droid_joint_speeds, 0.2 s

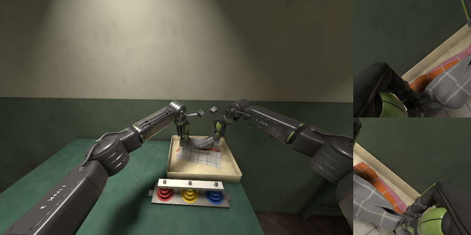R joints 98 31 -92 61 -91 64 -155, 664 -191 928, -12 11 -99, 98 14 -10, 0, tips 18 42 125, 22 54 127, 7 53 127, -12 47 122, -28 49 110. L joints 89 1 -74 46 64 -71 37, 665 -31 917, -10 -10 -99, -98 17 8, 0, tips 17 -33 124, 21 -48 125, 5 -46 125, -12 -47 122, -27 -49 109. Torso joints 308. Base. Camera 116 2 1308, 90 4 -44, 4 -100 0

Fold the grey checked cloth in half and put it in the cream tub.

[-0.03, -0.01, 0.00, -0.03, -0.01, -0.03, -0.01, 1.00, 0.000, 0.000, 0.000, 0.000, 0.000, 0.000, 0.000, 0.000, 0.000, 0.000, 0.000, 0.000, 0.000, 0.000, 0.000, -0.04, -0.02, -0.01, -0.05, -0.02, 0.05, -0.02, 1.00, 0.000, 0.000, 0.000, 0.000, 0.000, 0.000, 0.000, 0.000, 0.000, 0.000, 0.000, 0.000, 0.000, 0.000, 0.000, 0.000, 0.000, 0.000, 0.00]
